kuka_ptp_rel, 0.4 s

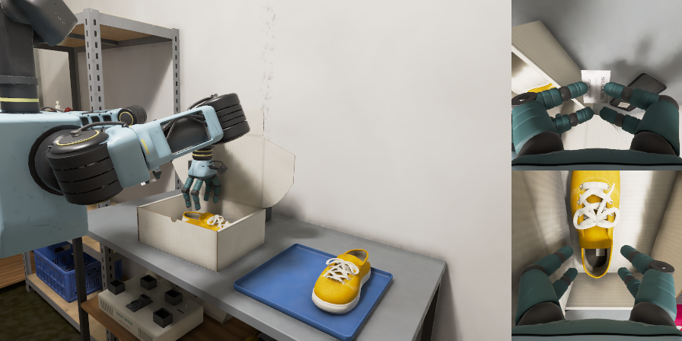R joints 107 10 -109 77 110 -79 -125, 502 -3 114, 0 0 -100, -99 -13 0, 64, tips 19 -40 131, 19 40 131, -19 41 131, -19 -38 131. L joints 92 60 -83 122 87 -85 -51, 448 181 148, 22 -11 -97, 40 92 -1, 18, tips 19 16 110, 19 -18 110, -19 -12 107, -19 12 107. Torso joints 606. Base. Camera -147 -751 426, 75 62 -21, 64 -76 3

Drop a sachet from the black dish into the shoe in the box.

R: PTP_REL {A1 4.78, A2 12.90, A3 -0.75, A4 9.12, A5 0.88, A6 -2.27, A7 10.41}
R: GRIP(77.0)
R: SET_ring({ring_x 0.0, ring_y -1.1, ring_z 0.1})
L: PTP_REL {A1 -2.28, A2 -9.99, A3 -0.19, A4 -7.58, A5 0.63, A6 6.11, A7 -21.67}
L: GRIP(3.0)
L: SET_thumb({thumb_x 0.0, thumb_y -1.0, thumb_z -0.7})
L: SET_index({index_x 0.0, index_y 2.0, index_z -1.0})
L: SET_middle({middle_x 0.0, middle_y 2.3, middle_z -1.2})
L: SET_ring({ring_x 0.0, ring_y -2.3, ring_z -1.2})
SET_torso({t1 1.5})
